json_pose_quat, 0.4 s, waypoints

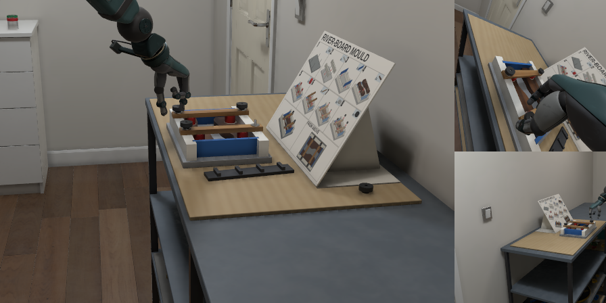R 508 -385 995, 0 0 -100, 74 -67 0, 23, tips 15 20 125, 15 73 126, 6 43 74. Base. Camera -940 -587 1405, 94 5 -34, 6 -100 2
{"arm": {"position": [0.508, -0.385, 0.995], "rotation": [0.000, 0.914, 0.405, 0.000], "gripper": 0.023, "thumb": [0.015, 0.020, 0.125], "index": [0.015, 0.073, 0.126], "middle": [0.006, 0.043, 0.074]}, "base": [0.000, 0.000, 0.000]}

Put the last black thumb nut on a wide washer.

{"arm": {"position": [0.508, -0.385, 0.996], "middle": [0.006, 0.044, 0.073]}, "base": [-0.121, -0.002, 0.036]}
